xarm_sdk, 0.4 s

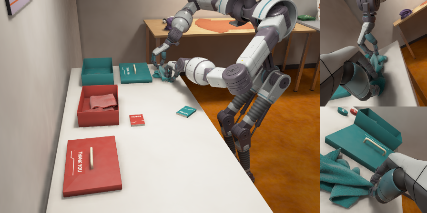R 517 -401 36, -1 -1 -100, 98 -19 0, 0, tips 22 50 152, 30 68 154, 6 63 152. L 508 -184 32, 7 -41 -91, -14 90 -41, 19, tips 21 -39 153, 30 -78 154, 6 -78 154. Base. Camera 1205 1530 789, -30 -83 -47, -94 33 2
right.set_servo_cartesian([516.9, -401.4, 35.9, -179.7, 0.5, 79.1])
right.set_gripper_position(0)
right.move_thumb(22.4, 49.7, 151.7)
right.move_index(30.5, 68.1, 154.4)
right.move_middle(5.8, 63.4, 151.6)
left.set_servo_cartesian([508.0, -184.4, 32.0, -155.6, 0.4, -170.9])
left.set_gripper_position(136)
left.move_thumb(20.9, -38.6, 152.8)
left.move_index(29.8, -77.9, 154.4)
left.move_middle(5.8, -78.2, 154.3)
base.move(0.0, 0.0, 0.0)

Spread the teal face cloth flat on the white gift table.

right.set_servo_cartesian([517.5, -401.8, 35.4, -179.7, 0.4, 79.1])
right.move_thumb(23.4, 61.5, 147.6)
right.move_index(29.6, 56.2, 149.6)
right.move_middle(5.8, 63.6, 151.6)
left.set_servo_cartesian([508.3, -184.2, 29.5, -155.8, 0.3, -170.9])
left.set_gripper_position(66)
left.move_thumb(21.9, -46.2, 151.2)
left.move_index(29.8, -73.3, 152.9)
left.move_middle(6.0, -75.9, 153.3)
base.move(0.0, 0.1, 0.0)
